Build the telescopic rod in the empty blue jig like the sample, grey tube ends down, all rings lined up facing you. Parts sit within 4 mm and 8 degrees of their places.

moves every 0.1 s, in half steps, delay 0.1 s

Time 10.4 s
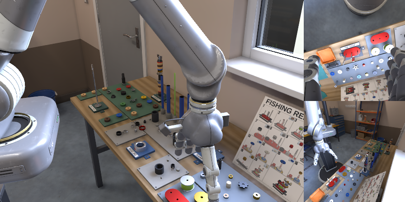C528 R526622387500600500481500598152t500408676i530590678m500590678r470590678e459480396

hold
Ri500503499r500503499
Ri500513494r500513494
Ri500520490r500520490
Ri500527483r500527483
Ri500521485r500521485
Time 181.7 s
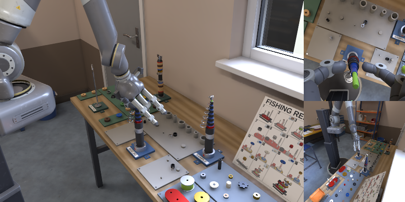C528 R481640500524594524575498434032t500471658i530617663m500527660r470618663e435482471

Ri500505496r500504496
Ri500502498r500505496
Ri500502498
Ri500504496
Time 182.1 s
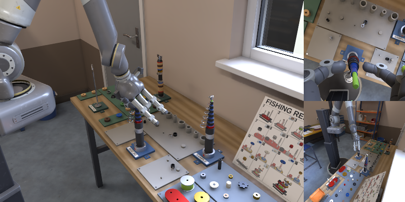C528 R481640500524594524575498434034t500470658i530621660m500527660r470623659e435482471

hold
R502492504
R509480509499502503500i500505496
R519474511499504503500t500501500i500503497m500499500
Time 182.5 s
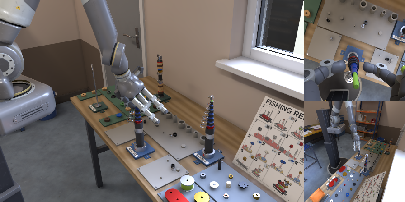C528 R482639501524594524575498434034t500470658i530621660m500527660r470625657e434482471

R530480512498506501500t500503499i500501499m500496499r500497502
R530492517496506502500t500501500i500501499m500499500r500499500
R532498520496506502500t500502499i500498501m500497499r500499501
R532498520499508503500t500500501i500501499m500501500r500502498
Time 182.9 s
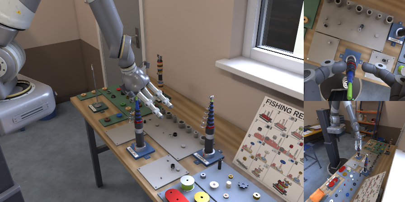C528 R488636504524595520572497431030t500472658i530624658m500525660r470623658e439482458

R532498520499508503500
R537498522497508504500m500501501r500501499e534524478
R562502537494516505500e553542486
R586510552491524509500e567560511
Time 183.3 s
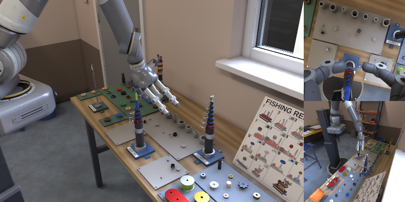C528 R496635509522596517567497426031t500472658i530625656m500526660r470624657e446486453

R590534555490528511500t500500499
R578560549490530511500
R560584538490530511500
R544600528493530512500
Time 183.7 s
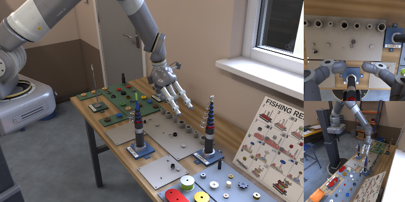C528 R514645520515599505549497413031t500472658i530625656m500526660r470625657e462503459

R532610520493528512500
R521612512494526510500
R512606507495524509500e534600530
R506596504496518506500e530596508
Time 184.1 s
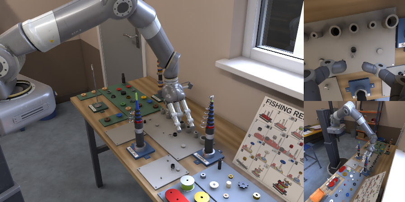C528 R520669524505600497530496405031t500472658i530625656m500526660r470625657e474527470

R504574500497512504500e520574500
R503548496499508503500
R500520500
hold
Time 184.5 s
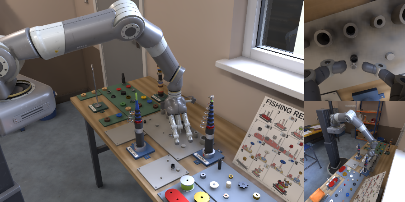C528 R521683524500600495522495402031t500472658i530625656m500526660r470625657e479544471

R500500500
hold
R500502500
R500512500
R502522499
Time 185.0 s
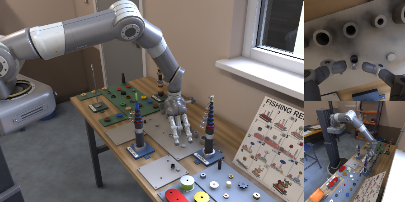C528 R521684524501600495522495403031t500472658i530625656m500526660r470625657e479545471

R502526499
R500522500t500504500m500496500
R498514501t500505500m500495500
R500508500m500495500
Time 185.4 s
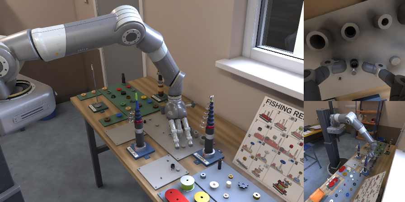C528 R521689524501600495522495403027t500473658i530625656m500524660r470625657e479549472

R500504500t500503501m500495500
Rt500503500m500495500
Rm500495500
Rt500503500m500495500
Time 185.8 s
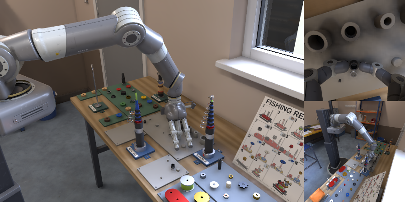C528 R521690524501600495522495403018t500477658i530625656m500518660r470625657e479550472

Rt500500499i500498501m500498498r500499501
Rt500502499i500493506m500495497r500495505
Ri500493506r500493506
Rt500503499i500492506m500495498r500493506
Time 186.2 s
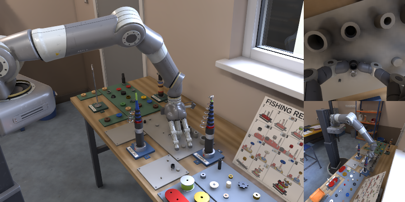C528 R521690524501600495522495403016t500478658i530621660m500517660r470622659e479550472

R500496500i500492506m500495498r500492506
R500476500i500492506r500492506
R500448500499498498500t500504499i500492505m500495498r500492506
R497414499500496500500i500492505r500492505
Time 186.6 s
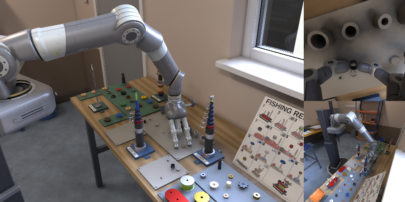C528 R521686524501600495522495403015t500478658i530611667m500516660r470612667e479548472

R496390497500492500500i500492505r500494504
R495378494500490500500i500492505r500495503
R489376494501488502500i500493504r500495502
R485376492499488503500e477426451
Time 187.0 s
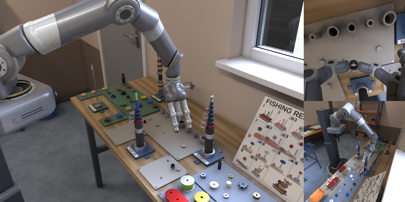C528 R520662523503600496528495404015t500478658i530601673m500517660r470605672e476530466

R481376489499486503500r500497502e473428451
R474378483499486503500i500498501r500495502e463422455
R463382478498486501500
R445392468498486501500e451422448
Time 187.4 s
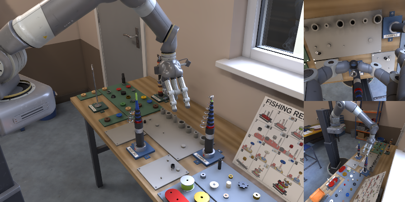C528 R514632519503600496539495408015t500478658i530598675m500517660r470597675e466508454

R430406460499486503500e451432433
R415434447499488503500e443436434
R404458441499488503500e432436446
R400476443499490503500
